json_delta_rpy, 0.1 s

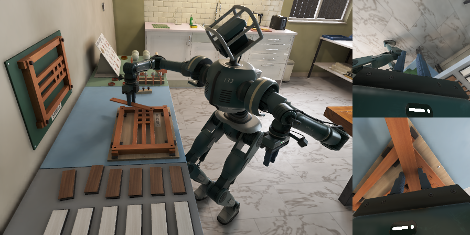R 407 -398 84, 1 0 -100, -88 -47 -1, 35. L 260 418 131, 0 0 -100, 100 -5 0, 28. Base. Camera 995 711 712, -56 -66 -50, -78 63 5

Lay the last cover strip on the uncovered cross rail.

{"right": {"position": {"x": -10.1, "y": 1.9, "z": 0.8}, "rotation": {"roll": 0.1, "pitch": 0.2, "yaw": 3.6}, "grip": 0.22}}
